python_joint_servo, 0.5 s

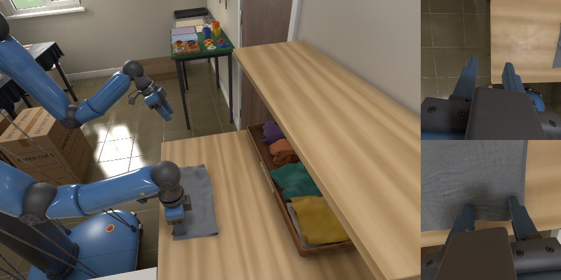R joints -1 19 81 0 -100 1, 555 -211 14, 0 0 -100, 0 -100 0, 54. L joints 4 8 116 6 -99 -12, 545 227 136, 42 -7 -91, -18 -98 0, 39. Torso joints 662. Base. Camera 645 -606 668, 6 76 -65, 99 -14 -8
right.servo_j([-0.012, 0.340, 1.412, -0.003, -1.749, 0.013])
right.gripper.move(0.054)
left.servo_j([0.075, 0.144, 2.016, 0.105, -1.735, -0.215])
left.gripper.move(0.039)
torso.move(0.662)
base.move(0.000, 0.000, 0.000)

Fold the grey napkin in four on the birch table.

right.servo_j([-0.011, 0.343, 1.453, -0.006, -1.795, 0.012])
left.servo_j([0.074, 0.144, 2.016, 0.105, -1.736, -0.214])
